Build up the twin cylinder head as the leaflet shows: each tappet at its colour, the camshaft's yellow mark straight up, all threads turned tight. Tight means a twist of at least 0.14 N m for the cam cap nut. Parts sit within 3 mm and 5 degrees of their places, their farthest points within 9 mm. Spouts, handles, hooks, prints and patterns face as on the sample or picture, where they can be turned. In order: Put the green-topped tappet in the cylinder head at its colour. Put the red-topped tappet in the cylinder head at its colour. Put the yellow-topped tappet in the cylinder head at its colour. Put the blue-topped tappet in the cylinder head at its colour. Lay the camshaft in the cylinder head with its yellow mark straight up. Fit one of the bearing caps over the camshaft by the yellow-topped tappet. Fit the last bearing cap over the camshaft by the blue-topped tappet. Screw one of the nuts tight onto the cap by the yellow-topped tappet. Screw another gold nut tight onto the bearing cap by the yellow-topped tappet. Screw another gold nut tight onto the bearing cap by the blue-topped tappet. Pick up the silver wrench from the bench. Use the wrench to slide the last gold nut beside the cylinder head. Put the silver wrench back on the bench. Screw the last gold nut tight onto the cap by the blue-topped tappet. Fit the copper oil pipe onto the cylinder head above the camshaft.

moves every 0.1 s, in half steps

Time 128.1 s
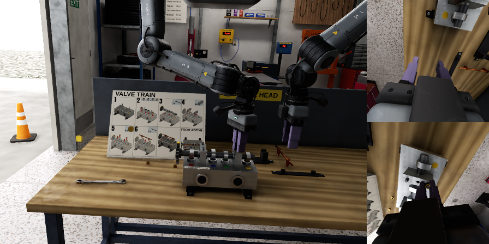C517 R551590468500600500534500406012e476513497 L588578456500600500504500600046e646460454

R498502498500604502500
R498502498500604502500
R498502498500604500500
R498502498500604500500
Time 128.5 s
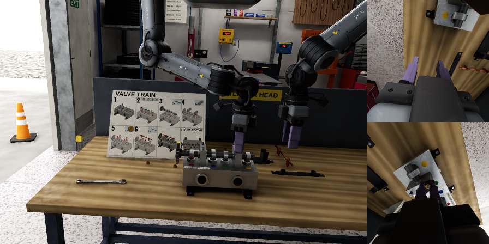C517 R551590468500600500456500410012e475515507 L588578456500600500504500600046e646460454

R498502498500604500500
R498502498500602500500
R498502498500604500500
R498502500500604500500
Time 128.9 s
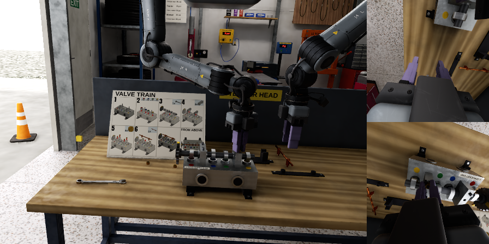C517 R551590468500600500405500470012e475515514 L588578456500600500504500600046e646460454

R498502500500596502500
R498500500500558502500
R498500500500520500500
hold
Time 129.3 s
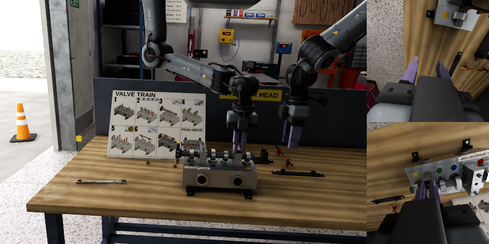C517 R551590468500600500400500507012e476516516 L588578456500600500504500600046e646460454

hold
R498500500500540500500
R498502500500574500500
R498502500498554502500
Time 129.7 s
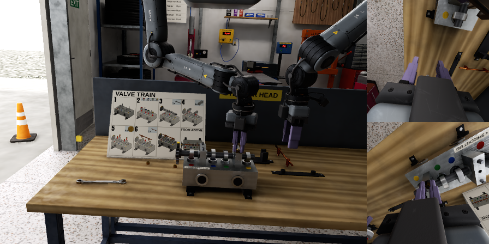C517 R550590468500600501408500538013e478516518 L588578456500600500504500600046e646460454

R500502500498520502500
hold
hold
R500502500500500500518
hold
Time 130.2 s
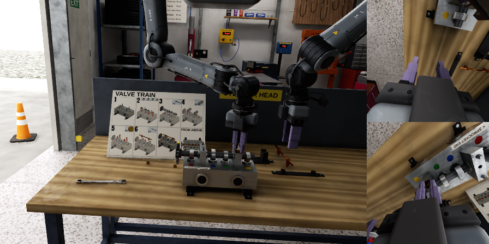C517 R550590468500600500409500542013e478515518 L588578456500600500504500600046e646460454

hold
hold
R502500500
hold
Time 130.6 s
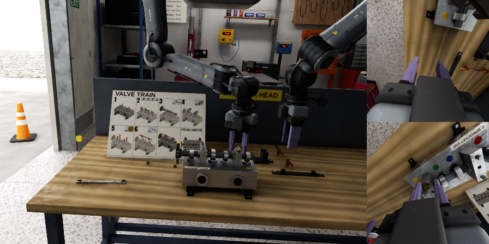C517 R550590468500600500409499543031e478516518 L588578456500600500504500600046e646460454

R500494500500496500500
R496486502500490500500
R484476509500472500500
R469466517500446500500
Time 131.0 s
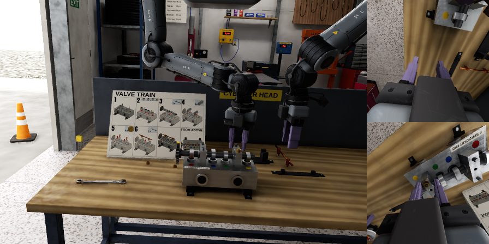C517 R549588468500600500407500537031e475516518 L588578456500600500504500600046e646460454

R451466524500424500500
R441474530500408500500
R437482533500398500500
R437488533500396500500
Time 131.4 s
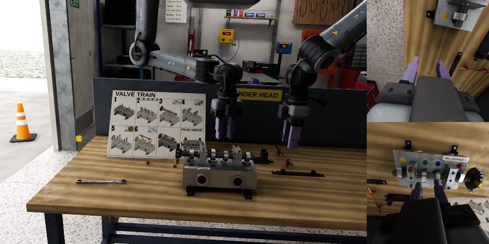C517 R537581475500600500406500466031e462515525 L588578456499600500504500600046e646460454

R437494533502396500500
R437500533502396500500
R437504533500396500500
R437504531500396502500
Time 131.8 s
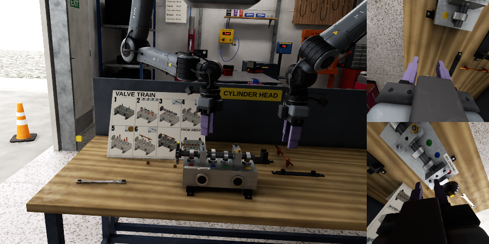C517 R524580481500600500450500413031e452512534 L588578456499600500504500600046e646460454

R437506533500396502500
R437510533500396500500e444484490
R437514533500398500500e431480465
R437516531500396500500e415470437
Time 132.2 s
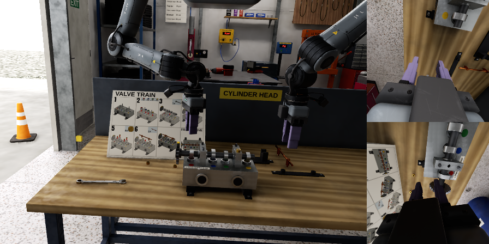C517 R509582489500600499537499407031e438508531 L588578456499600500504500600046e646460454

R439518533502396500500e406456416
R435522533502398502500e410444410
R435526533502398500500e419440417
R435530533502396500500
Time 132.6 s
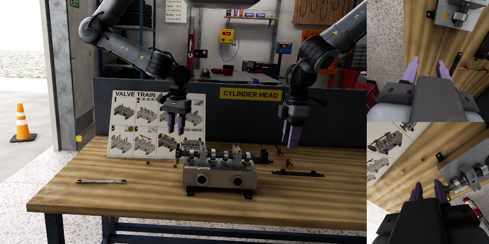C517 R495587497500600500593500462031e418497512 L588578456499600500504500600046e646460454

R437534533500396500500
R437538533500396498500
R437546535502396500500
R437558535500398500500
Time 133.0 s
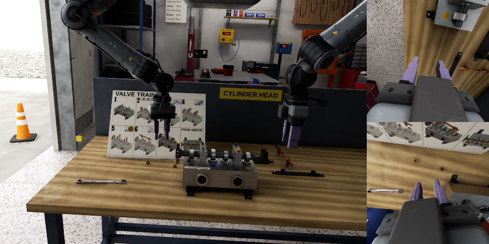C517 R480596504499600500592501540031e410487501 L587578456499600500504500600046e646460454

R445570530500406498500
R451578526500420500500
R467574517500442500500
R482560511500466500500
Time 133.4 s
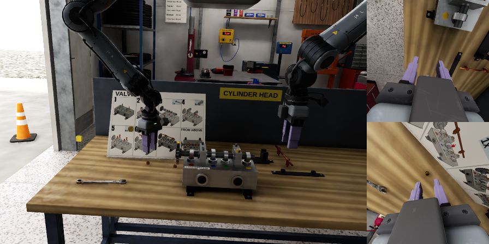C517 R470612509500600500553500585031e413488496 L588578456500600500504500600046e646460454

R490540504500484500500
R496520504
R500506502
hold
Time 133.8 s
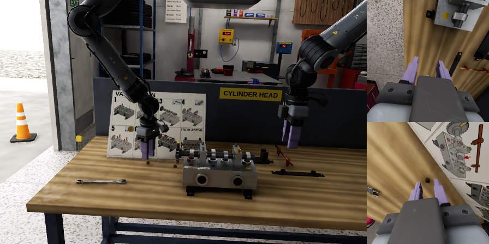C517 R469618510500600500547500588031e416491495 L588578456500600500504500600046e646460454

hold
hold
R500506500502498500500
R500512500
R500522500
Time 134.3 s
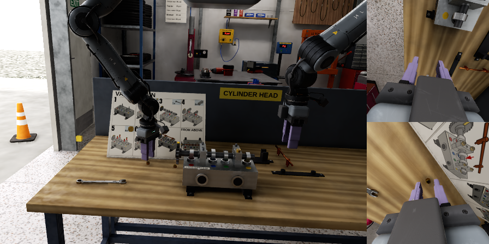C517 R469619510500600500546500589031e417491495 L588578456500600500504500600046e646460454

R500528502
R502524500
R500516498
hold
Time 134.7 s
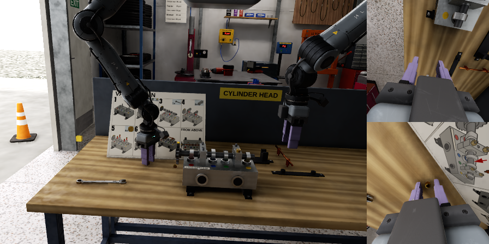C517 R469624510500600501546500589031e420494495 L588578456500600500504500600046e646460454

R500502500
hold
hold
R500500500500498500469
hold
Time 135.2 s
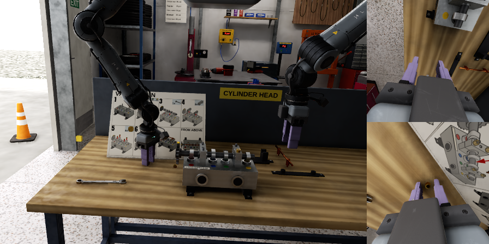C517 R469624510500600501546500589031e420494495 L588578456500600500504500600046e646460454

hold
hold
hold
hold
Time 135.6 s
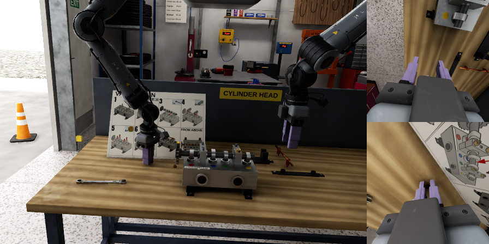C517 R469624510500600500546500589012e420494495 L588578456500600500504500600046e646460454

R498498500
R500492500
R504482500500498500500
R514462495500492500500
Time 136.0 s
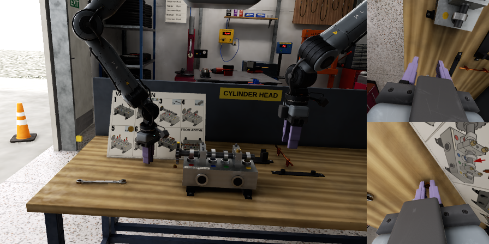C517 R469622510500600500545500589012e419493495 L588578456500600500504500600046e646460454

R526442491500484500500
R543428484500474500500
R561424479500464500500
R575426475500456500500
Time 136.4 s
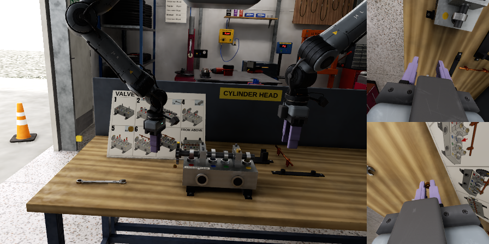C517 R476609507500600500531500595012e416489489 L587578456499600500504500600046e646460454

R583432471500450500500
R585440469500448500500
R589446468500446500500
R593452468500444502500
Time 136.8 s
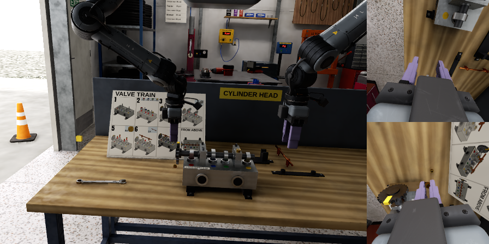C517 R497593500501600500487500599012e426491479 L587578456500600500504500600046e646460454

R597456468500442502500
R597462466500440502500
R597466466500440502500
R599470466502440500500
